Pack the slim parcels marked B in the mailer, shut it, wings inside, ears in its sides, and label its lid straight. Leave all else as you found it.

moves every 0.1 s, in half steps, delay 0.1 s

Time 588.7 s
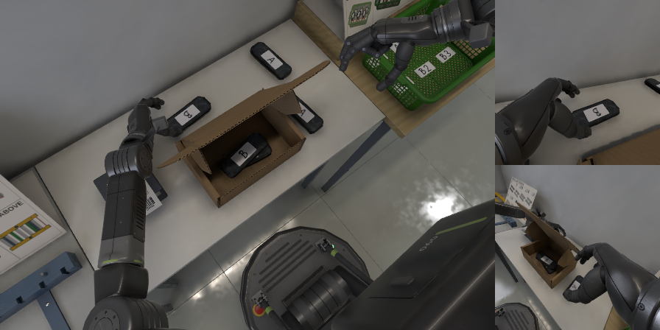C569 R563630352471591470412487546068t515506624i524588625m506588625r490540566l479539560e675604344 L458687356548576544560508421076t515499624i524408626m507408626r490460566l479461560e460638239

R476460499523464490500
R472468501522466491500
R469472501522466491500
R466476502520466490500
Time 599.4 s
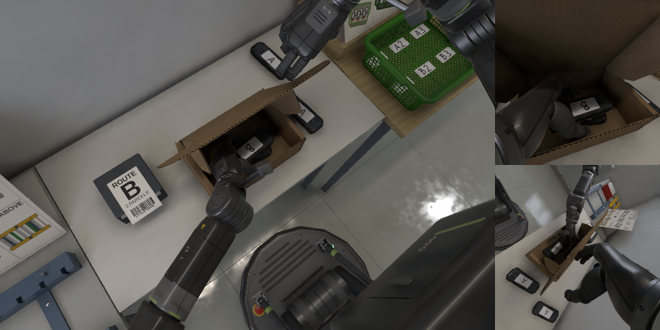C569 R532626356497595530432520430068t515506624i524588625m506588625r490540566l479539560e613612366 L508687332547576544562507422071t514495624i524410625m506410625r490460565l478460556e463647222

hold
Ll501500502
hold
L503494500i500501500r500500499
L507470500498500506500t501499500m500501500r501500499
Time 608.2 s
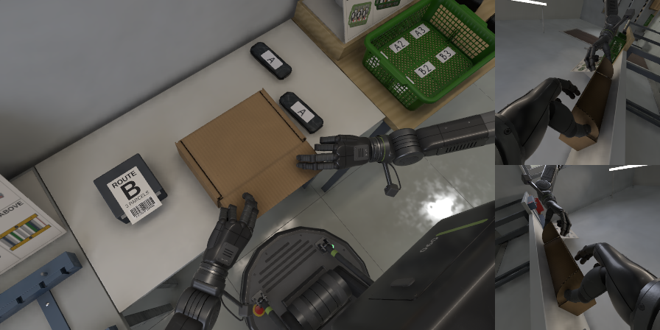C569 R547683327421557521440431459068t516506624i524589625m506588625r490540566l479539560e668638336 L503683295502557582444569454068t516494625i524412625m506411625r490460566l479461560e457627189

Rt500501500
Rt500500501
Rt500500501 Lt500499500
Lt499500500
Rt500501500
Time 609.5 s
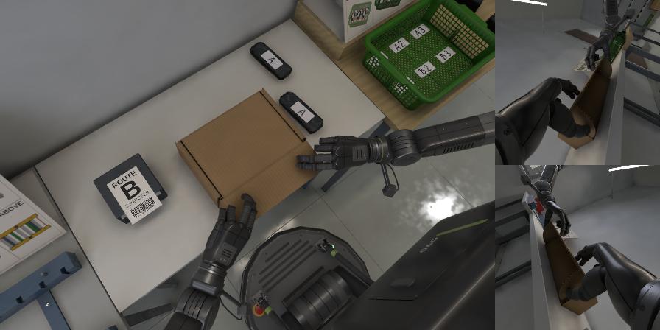C569 R546685328420557521440431459061t514510625i523588625m506583625r490540561l479540555e668639336 L502685295503557582444569454069t514495624i523411625m506411625r490460566l479461560e457628190

R496504499t502499500m500501500 L504502505
R494504498t502499500i500497500l500500501 L504502505
R491506498t502499500m500501500r500500501 L505502506
R491506498m500501500r500500502l500499502 L505502506i501502501
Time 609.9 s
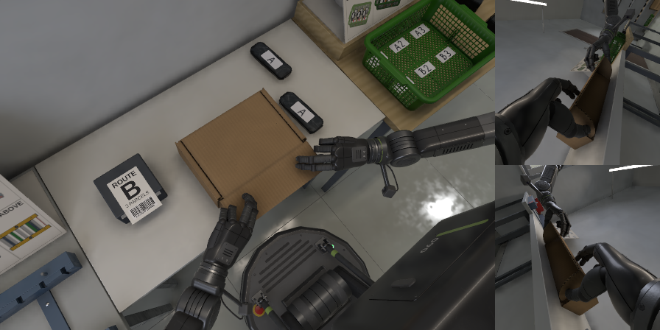C569 R546685327420557521440431459063t514508625i523587625m506583625r490541560l479540555e667640336 L503685295503557582444569454069t514495624i523411625m506411625r490460566l479461560e457628190

R491506498t502500500 L505502506
R491506498i501499501m500501500r500500502l500499502 L504502508t502497500
R491506498 L504502508t503496500
hold
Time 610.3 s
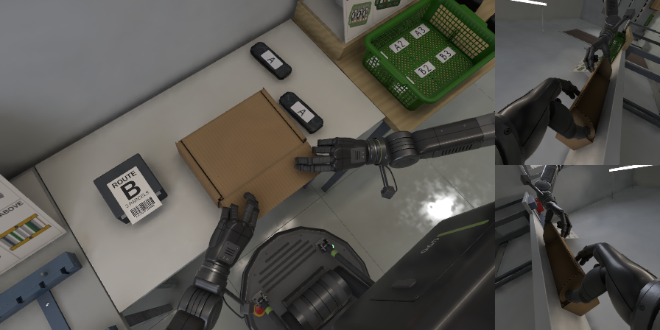C569 R545685327420557521440431459066t513505624i523587625m506584625r490541563l478539557e667640336 L504685296502557582444569454071t513498624i523412626m506411625r490460566l479461560e457629191

Rt503502500r500500501 Lt504494501
Rl501500501
Lt505493501
R494504501 Lt505492501i501501500
R494500501 L501496506t503493501m500502500
R496494499 L501490506t502490501i500503500m500504500r500500498l500500498
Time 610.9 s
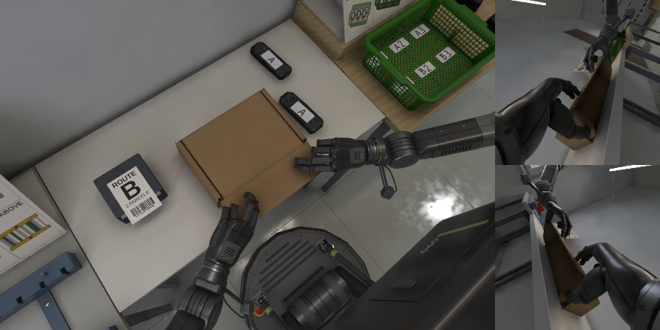C569 R545685326420557521440431459067t513503624i523587626m506585625r491541564l479539558e667641336 L504685296502557582444569454071t513498624i524411626m506412625r490460566l479461560e457629191

R499492502i501499500 L499488504r500500497
R503492502 L497488500t501492500i500503500r500500497l500500497
R508494506 L494492495t499495500i500503500m500503500r500500497
R510496507 L490496493t500496500r500500497l500500498
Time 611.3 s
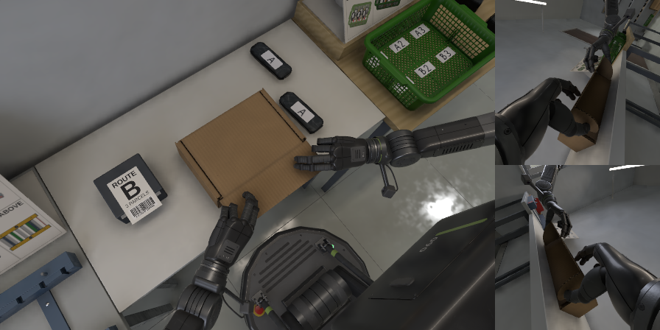C569 R545684327421557521440431460066t516505624i523587626m506585625r491541564l479539558e668640335 L503683296503558582444569454061t515490625i524414626m506415625r490460563l479461557e457628190

R505498506 Li500502500l500499498
Li500502500r500499499
Rt499502500 L499500502t500499500
Lr500499501l500500501
Lr500500502l500501502
L497500500
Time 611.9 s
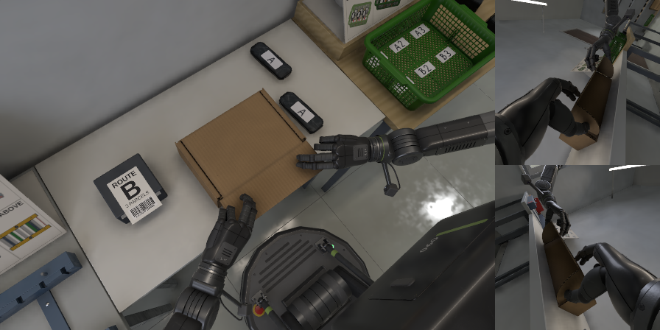C569 R546683328421557521440431459066t515505624i524587626m506585625r491541564l479539558e668639336 L502683295503557582444569454058t515489625i524415626m506418626r490459561l478460555e457627189

R500500503 L496498499i500501500r500500502l501501502
L494498498
L496500499t500500499
Lr499500501
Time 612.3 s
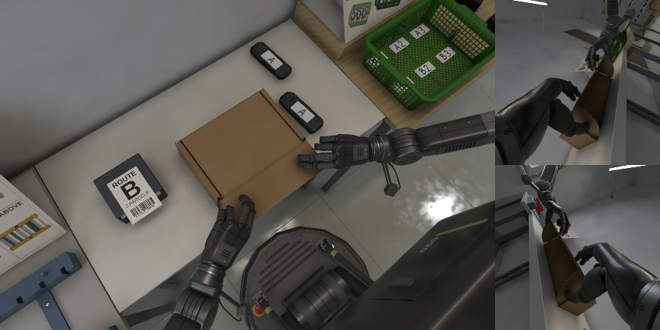C569 R546683328421557521440431459065t515505624i524587626m506585625r491541564l479539558e668638336 L502683295503557582444569454058t515490625i524415626m506418626r491459564l479461557e457626189

L499500502l500500501
Rt501501500
hold
Lt501499501
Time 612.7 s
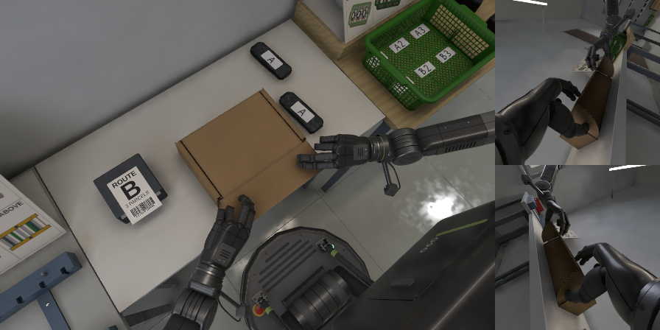C569 R546683328421557521440431459065t515505624i524587626m506585625r491541564l479539558e668638336 L502683294503557582444569454059t514491624i524415626m506418626r490459564l479461558e457626189

hold
R499502502 L500502503
R499506502 L500506503
R499508502 L500508503
R499508502 L502510501
R500508500 L502510501
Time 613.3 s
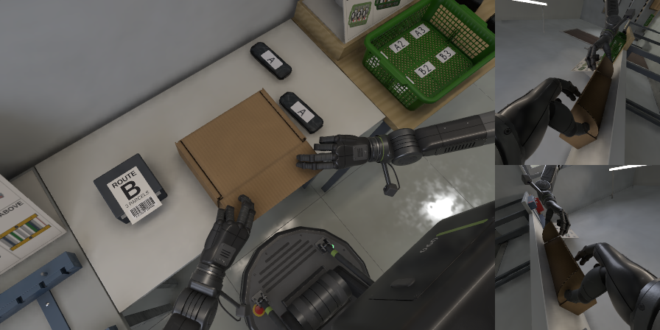C569 R546684328421557521440431459066t515505624i524588625m506585625r491541564l479539558e668639336 L502684295503557582444569454059t514490625i523415625m506418626r490459564l479461558e457627189

R498508499 L500510503
R496508499 L500508503
L502506504
R493504500 L504506505
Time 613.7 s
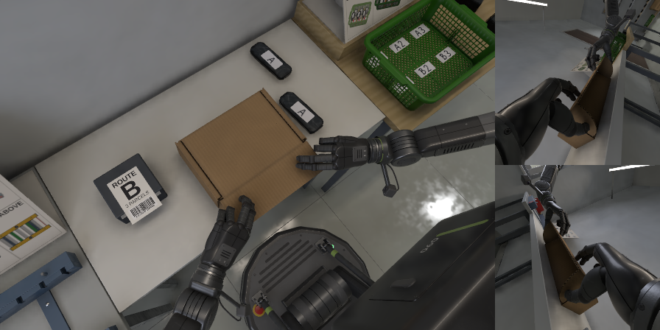C569 R546685327420557521440431459066t514505624i523588625m506585625r491541564l479539558e668639336 L502685295503557582444569454059t514490625i523414625m506418626r490459564l479461558e457628189

R491504498 L504506508
R491504498 L506506509
R491504498 L506504509
R491504498 L506504509
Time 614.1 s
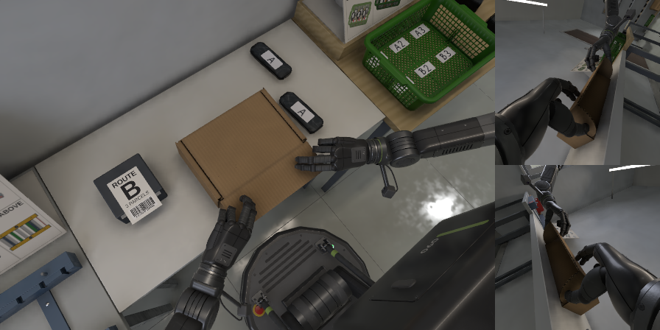C569 R546685327420557521440431459067t514504624i523587625m506585625r491541564l479539558e667640336 L503685295503557582444569454060t514491625i523415625m506418626r490459564l479461558e457628190

R492504497 L507504508
hold
R493504500
hold
